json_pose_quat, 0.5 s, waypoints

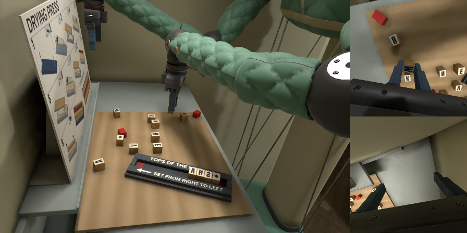R 852 -123 214, 0 0 -100, 0 -100 0, 110. L 560 120 90, 0 0 -100, 29 96 0, 25. Camera 663 857 487, -13 -85 -51, -99 9 11
{"right": {"position": [0.852, -0.123, 0.214], "rotation": [0.001, 1.000, 0.000, -0.001], "gripper": 0.110}, "left": {"position": [0.560, 0.120, 0.090], "rotation": [0.001, -0.146, -0.989, 0.001], "gripper": 0.025}}

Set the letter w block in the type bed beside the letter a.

{"right": {"position": [0.852, -0.122, 0.214], "rotation": [0.001, 1.000, 0.000, 0.000]}, "left": {"position": [0.556, 0.191, 0.100], "rotation": [-0.001, 0.256, -0.967, 0.001], "gripper": 0.001}}
